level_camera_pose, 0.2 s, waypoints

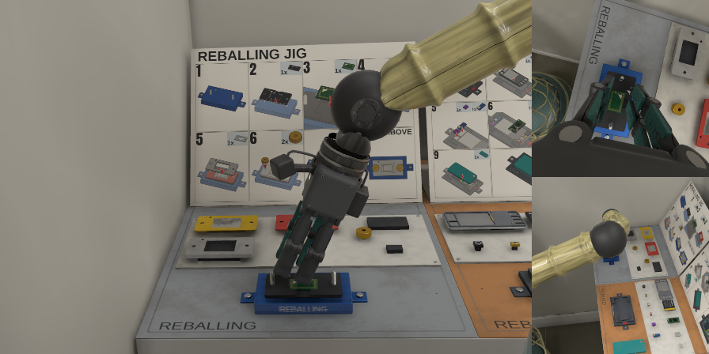R 23 432 769, -39 92 1, 9 3 100, 33. Camera 487, -2 37 93, 100 4 0
R506608442461592501509503600033

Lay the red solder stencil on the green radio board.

R506605446464593509532502595068
